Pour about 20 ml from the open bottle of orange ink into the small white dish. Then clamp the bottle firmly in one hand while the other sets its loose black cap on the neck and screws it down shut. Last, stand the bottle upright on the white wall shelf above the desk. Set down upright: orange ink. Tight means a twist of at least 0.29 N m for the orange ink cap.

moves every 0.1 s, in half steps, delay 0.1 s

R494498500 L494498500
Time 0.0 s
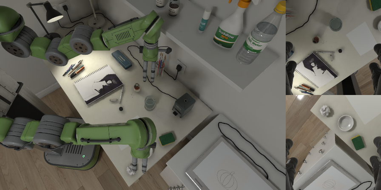C561 R497679286500600500511500599126t518426647i518574647m482574647r482426647e423637294 L508666384500600500489500401126t518574647i518426647m482426647r482574647e435628392

R494504500 L494504500
R497518500e506520500 L494518500e506520500
R497536500e506536500 L496536502e506538500
R497548500e503548500 L497550500e506550500
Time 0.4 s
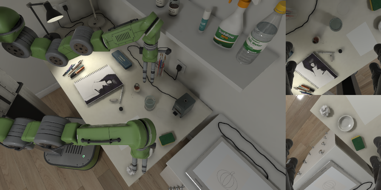C561 R497685286500600500511500599126t518426647i518574647m482574647r482426647e423641294 L508672384500600500489500401126t518574647i518426647m482426647r482574647e435632392

R497550500e503550500 L497550500e504552498
R497546500e503550500 L496548499e503550500
R494538500e503542500 L494536500e503542500
R494522500e506528500 L494520500e503528500
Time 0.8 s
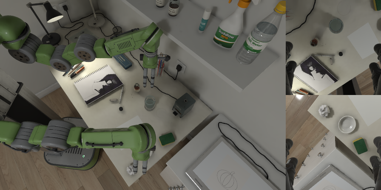C561 R497694286500600500511500599126t518426647i518574647m482574647r482426647e423651294 L508681384500600500489500401126t518574647i518426647m482426647r482574647e435642392

Re506510500 Le506510500
Re506500500 L494500500e503504500
Le504502501
hold
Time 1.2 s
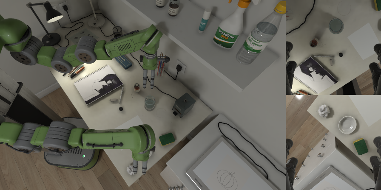C561 R497694286500600500511500599126t518426647i518574647m482574647r482426647e423652294 L508681384500600500489500401126t518574647i518426647m482426647r482574647e435643392

Re506502500 Le503502500
hold
hold
R496504515493492496500t500502501i500497501m500497501r500503501
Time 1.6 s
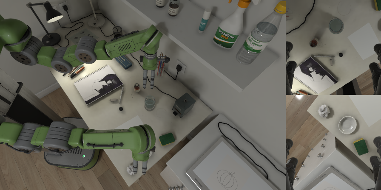C561 R497694286500600500511500599126t518426647i518574647m482574647r482426647e423653294 L508681384500600500489500401126t518574647i518426647m482426647r482574647e435643392

R495512530485480493500t500509503i500486504m500486504r500514504e494534529
R496522549475468489500t500505500i500496500m500496500r500504500
R494530563468458489500i500498499m500498499r500502499
R492534574462452486500t500500498i500502497m500502497r500498497
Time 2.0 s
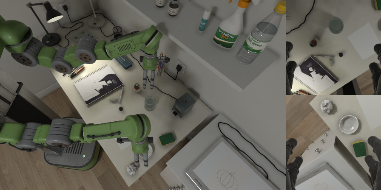C561 R497699294508599485491516598118t518432648i518567648m482567648r482433648e419662303 L508681384500600500489500401126t518574647i518426647m482426647r482574647e435643392

R490538578459450484500t500502499i500499499m500499499r500501499
R490536578457448482500t500504499i500497499m500497499r500503499
R488536576459448484500t500506501i500491502m500491502r500509502
R487538575460448482500t500518503i500472503m500472503r500528503
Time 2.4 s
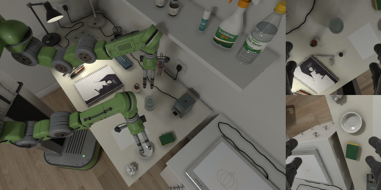C561 R496706310529589464461545580111t518436647i518563647m482563647r482437647e407678316 L508681384500600500489500401126t518574647i518426647m482426647r482574647e435643392

R485538574460448482500t500503500i500497500m500497500r500503500
R483538572460448482500i500502498m500502498r500498498
R483536572460448482500t500495498i500507497m500507497r500493497
R482538571459448481500t500501499
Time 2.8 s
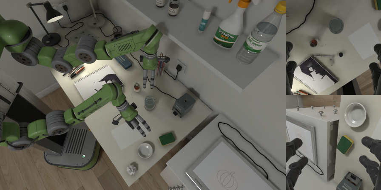C561 R494714327558569457443572539100t518440647i518556647m482556647r482444647e393694322 L508681384500600500489500401126t518574647i518426647m482426647r482574647e435643392

R480538570459450481500t500506500i500494500m500494500r500506500
R479540569461448481500t500519500i500476500m500476500r500524500
R479540569461448481500t500506500i500496500m500496500r500504500
R479538566461448481500t500507500i500492500m500492500r500508500
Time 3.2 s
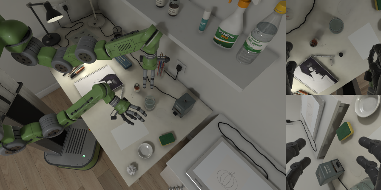C561 R491720340578551464446584501072t518454647i518542647m482542647r482458647e379707322 L508681384500600500489500401126t518574647i518426647m482426647r482574647e435643392

R479538566461448481500t500493499i500506499m500506499r500494499
R477538564463448479500t500499500
R477540564463448479500i500497500m500497500r500503500
R477538564463448479500t500508500i500487499m500487499r500513499
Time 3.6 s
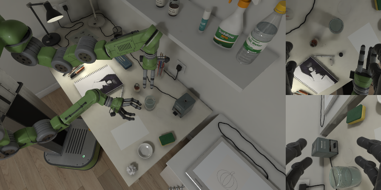C561 R487728355594532485465585460080t518450647i518546647m482546647r482454646e367716317 L508681384500600500489500401126t518574647i518426647m482426647r482574647e435643392

R478538563463448479500t500506500i500497500m500497500r500503500
R478538560463448479500t500506500i500495500m500495500r500505500
R478538560463448479500t500502500i500505500m500505500r500495500
R480538561464448478500i500503500m500503500r500497500
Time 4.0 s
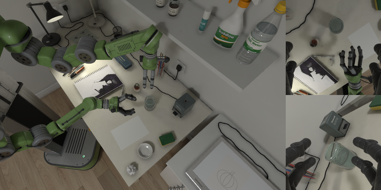C561 R483735369598517513497573431066t518457647i518539646m482539646r482460646e361721312 L508681384500600500489500401126t518574647i518426647m482426647r482574647e435643392

R483538561464448478500
R484538560464448478500
R485538558464448478500
R488538558465448476500
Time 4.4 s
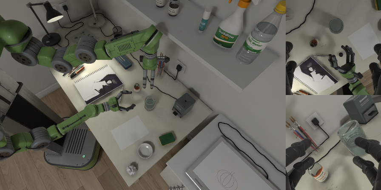C561 R478743385587509548539547421069t518457647i518543646m482543646r482457646e361723311 L508681384500600500489500401126t518574647i518426647m482426647r482574647e435643392

R493538555464448475500
R500540552465450473500
R507540550467450474500
R514536546468452476500
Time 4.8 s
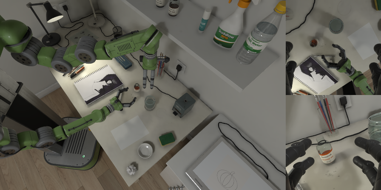C561 R477751396570509571568521430069t518457647i518543646m482543646r482457646e368725314 L508681384500600500489500401126t518574647i518426647m482426647r482574647e435643392

R520532535470456480500
R520524522477466483500
R517514511483476489500
R509506505491488495500
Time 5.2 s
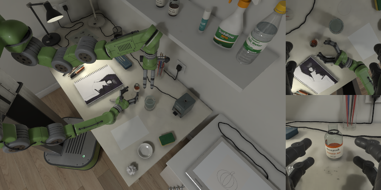C561 R480757402551514585585501448069t518457647i518543646m482543646r482457646e381723318 L508681384500600500489500401126t518574647i518426647m482426647r482574647e435643392

hold
hold
R500496497500500500500
hold
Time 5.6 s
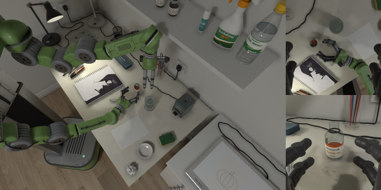C561 R480757402550516585586500450069t518457647i518543646m482543646r482457646e382722318 L508681384500600500489500401126t518574647i518426647m482426647r482574647e435643392

hold
hold
R498498499
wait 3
R505504510t500502500i500496500m500496500r500504500
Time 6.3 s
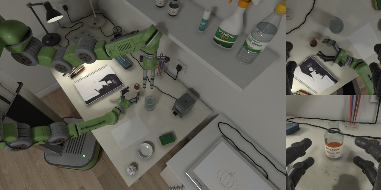C561 R481757402550516585586500450069t518457647i518543646m482543646r482457646e383722318 L508681384500600500489500401126t518574647i518426647m482426647r482574647e435643392

R513512522t500507499i500489499m500489499r500511499
R518516528t500501500i500499500m500499500r500501500
R517516530t500509499i500488499m500488499r500512499
R515512529t500501501i500501501m500501501r500499501
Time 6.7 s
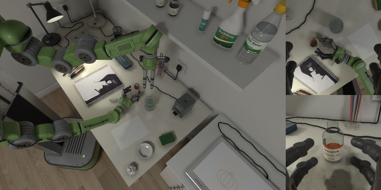C561 R485760408550515585586500450054t518464646i518534646m482534646r482466646e389720322 L508681384500600500489500401126t518574647i518426647m482426647r482574647e435643392

R513508524t500502500i500498500m500498500r500502500
R512506520t500501500
R510504519
R505502512
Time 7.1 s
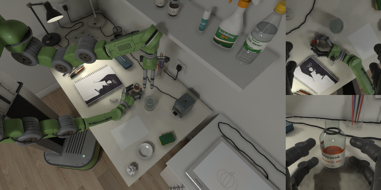C561 R487762412550515585586500450053t518465646i518534646m482534646r482465646e395716327 L508681384500600500489500401126t518574647i518426647m482426647r482574647e435643392

R499498504
hold
Rt500502500i500498500m500498500r500502500
Rt500503500i500495500m500495500r500505500
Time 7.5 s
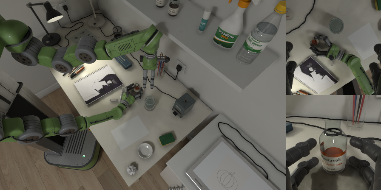C561 R487762413550516585586500450052t518466646i518534646m482534646r482466646e396716328 L508681384500600500489500401126t518574647i518426647m482426647r482574647e435643392

Rt500511498i500484497m500484497r500516497
Rt500502500i500497500m500497500r500503500
Rt500508499i500489498m500489498r500511498
Rt500499501i500502501m500502501r500498501 L496498499
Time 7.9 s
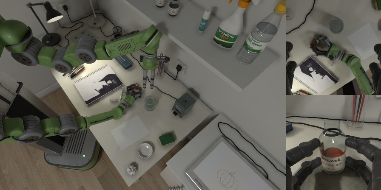C561 R487762413550516585586500450038t518472646i518527646m482527646r482473646e396716328 L508681384500600500489500401126t518574647i518426647m482426647r482574647e435643392

Ri500501501m500501501r500499501
Rt500508498i500488497m500488497r500512497
Rt500517495i500475492m500475492r500525492
Rt500521493i500470489m500470489r500530489
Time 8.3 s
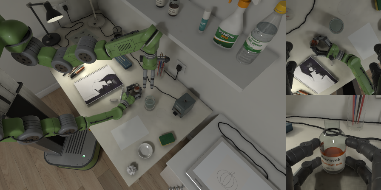C561 R487762413550516585586500450036t518473646i518526646m482526646r482473646e396716328 L508681384500600500489500401126t518574647i518426647m482426647r482574647e435643392

Rt500522492i500469487m500469487r500532487
Rt500526489i500464483m500464483r500537483
Rt500529487i500459479m500459479r500542479
Rt500532485i500456475m500456475r500545475
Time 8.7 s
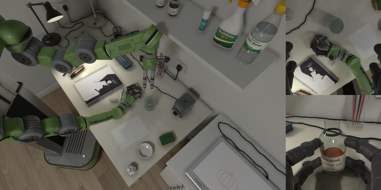C561 R487762413550516585586500450035t518474646i518525646m482525646r482474646e396716328 L508681384500600500489500401126t518574647i518426647m482426647r482574647e435643392

Ri500455474m500455474r500546474
Rt500532485
hold
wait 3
R497496497
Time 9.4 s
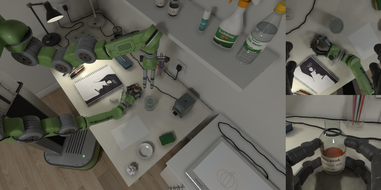C561 R487762413550516585586500450034t518475645i518525646m482525646r482475646e396716328 L508681384500600500489500401126t518574647i518426647m482426647r482574647e435643392

R495496496
hold
hold
hold
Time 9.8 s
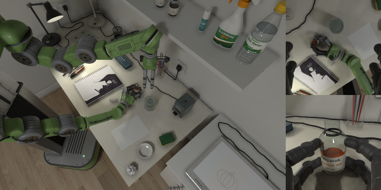C561 R487762413550516585586500450034t518475645i518525646m482525646r482475646e395716327 L508681384500600500489500401126t518574647i518426647m482426647r482574647e435643392

R498478499 Lt500498501i500503501m500503501r500497501
R498458496 L495500496501498498500t500491503i500514504m500514504r500486504
R495448478500498500500 L492514488501488496500t500495500i500505500m500505500r500495500
R492448457502496501500 L485532477501474493500i500502499m500502499r500498499
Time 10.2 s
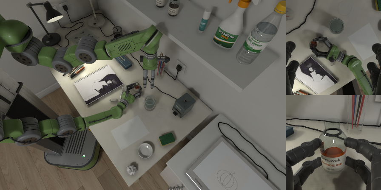C561 R487755410549516586587500450034t518475645i518525646m482525646r482475646e392717325 L508683383502600501495501400117t518568648i518434648m482434648r482566648e434645392

R488454427503494500500 L473556467503454490500t500500498i500499498m500499498r500501498
R488462406503494500500e485510471 L465574460503436487500t500498499i500502499m500502499r500498499e461594478
R488476390502494501500e473510448 L456588463501420490500t500496499i500503499m500503499r500497499e451594480
R489480389e477510452 L449594470498408493500t500494502i500508502m500508502r500492502e450584484
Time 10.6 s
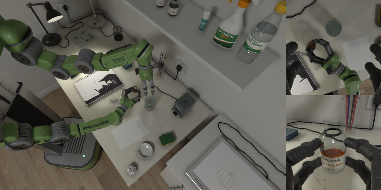C561 R485748394546515587588501453034t518475645i518525646m482525646r482475646e385719315 L502696377508600504534501406114t518566647i518435647m482435647r482565647e426663388

R492492389500496500500 L443600481497400497500t500481503i500527503m500527503r500473503e452582488
R499492389 L443598486496396499500t500497500i500503500m500503500r500497500e455576494
R502496386 L441598492494394500500i500498498m500498498r500502498e455572501
R503498388e500500479 L440598494493394502500t500506498i500493497m500493497r500507497e455576504
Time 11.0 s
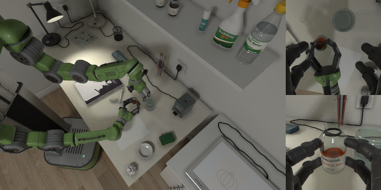C561 R485747371545516588589501454034t518475645i518525646m482525645r482475646e381721306 L491717374507600506588497453097t518558648i518446648m482446648r482554648e415680387

R503498388e510494464 L437596497492392501500t500499499e454576508
R503498388e510492479 L436596498493392502500t500494499i500503499m500503499r500497499e453580510
R503498388 L435592500493392502500t500489500i500510501m500510501r500490501
R505500389 L435592500493392502500t500484500i500520500m500520500r500480500
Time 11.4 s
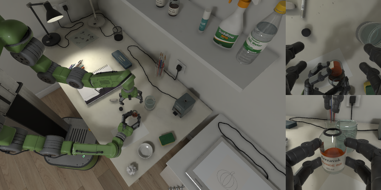C561 R485747348545516588589501454034t518475645i518525645m482525645r482475646e382720299 L478737373503600505596496528091t518554646i518447647m482447647r482553647e405697389

R506500387 L438586502493396502500t500497500i500503500m500503500r500497500
R505500389502500501500 L442578501493406502500i500499499m500499499r500501499
R503498388500500503500 L455560501494428500500t500504500
R502500392501502508500 L467540501496448502500t500499500i500501500m500501500r500499500
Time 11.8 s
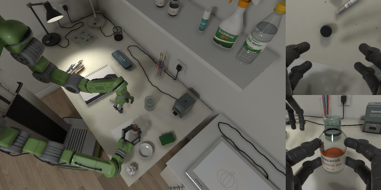C561 R487747322545516588589503454034t518475645i518525645m482525645r482475646e387718291 L466754373501600501556499583082t518550647i518452646m482452646r482548646e394713391

R498502409503506531500 L483520501499472502500t500496500i500506500m500506500r500494500
R491508433503510555500 L492506501t500489500i500517499m500517499r500483499
R485508462503514571500 Lt500498500i500501500m500501500r500499500
R482508485504520576500 Lt500497500i500501500m500501500r500499500
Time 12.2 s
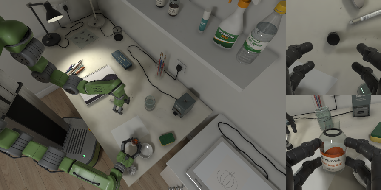C561 R485750310542531585577538448034t518475645i518525645m482525645r482475646e389713285 L464756373500600501549499587066t518543647i518461646m482461646r482539646e392716392

R487508497504526576500 L499498502t500498499
R496508499503530574500 Lt500497500i500503500m500503500r500497500
R503506500505532569500 Lt500495500i500503500m500503500r500497500
R507506501505532562500 Lt500494500i500510499m500510499r500490499
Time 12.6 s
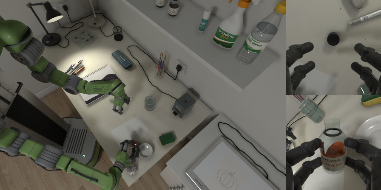C561 R484752309539550578536569437034t518475645i518525645m482525645r482475646e388709287 L464756373500600500549500587061t518539647i518462647m482462647r482538647e393715392

R509502502503526547500 Lt500498500i500502500m500502500r500498500
R506500502501518533500 Lt500496500i500505500m500505500r500495500
R502498501501510517500 Lt500498500i500499500m500499500r500501500
hold
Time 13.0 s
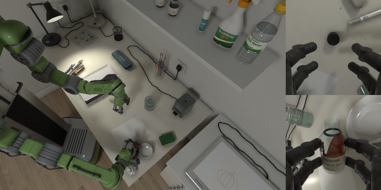C561 R486753309536556574514575436034t518475645i518525645m482525645r482475646e390706288 L464756373500600500549500587053t518535646i518466646m482466646r482534646e393715392

hold
R499498502498500499500
hold
hold
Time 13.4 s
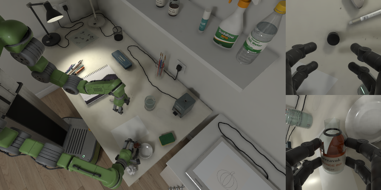C561 R486753309537557574514575435034t518475645i518525645m482525645r482475646e390706288 L464756373500600500549499587054t518535646i518465646m482465646r482535646e393715392

hold
hold
hold
R499498502 L496498502
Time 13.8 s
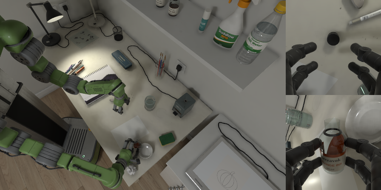C561 R486753309537557574514575435034t518475645i518525645m482525645r482475646e390706288 L464756373500600500549500587054t518535646i518465646m482465646r482535646e393715392

hold
R497498503
hold
R499498502
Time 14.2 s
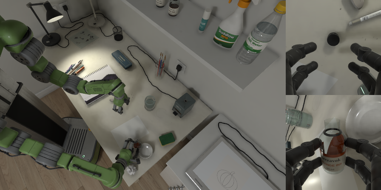C561 R486753310537557574514575435034t518475645i518525645m482525645r482475646e390706288 L464756373500600500549500587054t518535646i518465646m482465646r482535646e392715392

R501498498500504506500 Lt500498500i500502500m500502500r500498500
R504500498501510517500 Lt500492498i500512498m500512498r500488498
R504500501505514522500 Lt500496500i500504500m500504500r500496500
R502498504508518522500t500534484i500453473m500453473r500547473 Lt500494499i500508499m500508499r500492499
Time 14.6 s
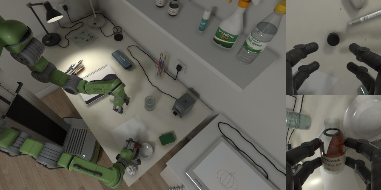C561 R487754310535559573500577437034t518475645i518525645m482525645r482475646e392704288 L464756373500600500549500587042t518530646i518472646m482472646r482528646e392715392

R499496507510518522500 Lt500486497i500519495m500519495r500481495
R501494508510518522500 Lt500501501i500498501m500498501r500502501
R501496508509516521500
R502496507507514516500
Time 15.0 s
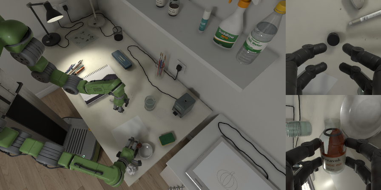C561 R487753311535560572481580443034t518475645i518525646m482525646r482475646e392703288 L464756373500600500549500587040t518529646i518473646m482473646r482527646e392715392

R502494504507512514500 Li500495501m500495501r500505501
R502496504507510511500
R500496506507508511500
R500496506505508512500
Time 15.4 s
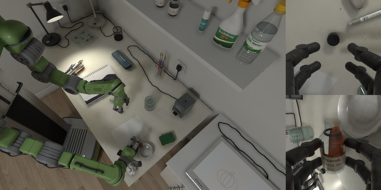C561 R488753312535559573470580449034t518475645i518525646m482525646r482475646e393702289 L464756373500600500549500587043t518530647i518470647m482470647r482530647e392715392

R500494503504510511500
R500494503505510510500
R500494503505508510500
R503492503504508508500
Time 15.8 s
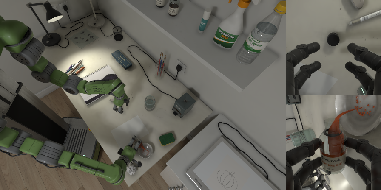C561 R489752312535560572461579454034t518475645i518525646m482525646r482475646e393701289 L464756373500600500549500587043t518530647i518470647m482470647r482530647e392715392

R502492501504506508500
R500494503504506508500
R500494503505506507500
R500496503505506507500
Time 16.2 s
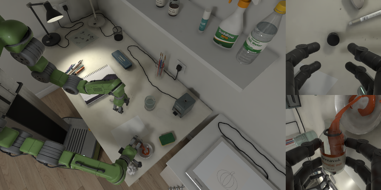C561 R489751313535559572454578458034t518475645i518525646m482525646r482475646e394699289 L464756373500600500549500587043t518530647i518470647m482470647r482530647e392715392

R499494502503506505500
R499494502502504504500
R499496502502504504500
hold
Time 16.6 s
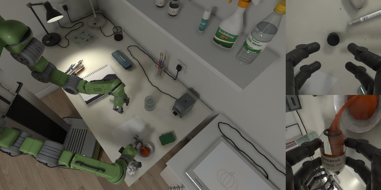C561 R489751313535559572451577461034t518475645i518525646m482525646r482475646e394699289 L464756373500600500549500587043t518530647i518470647m482470647r482530647e392715392

R500496500500502503500
hold
hold
hold
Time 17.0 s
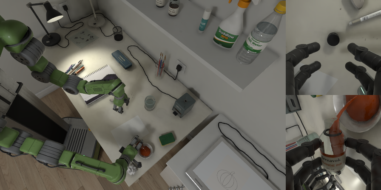C561 R490751313535560572449577461034t518475645i518525646m482525646r482475646e394698289 L464756373500600500549500587043t518530647i518470647m482470647r482530647e392715392

hold
hold
hold
hold
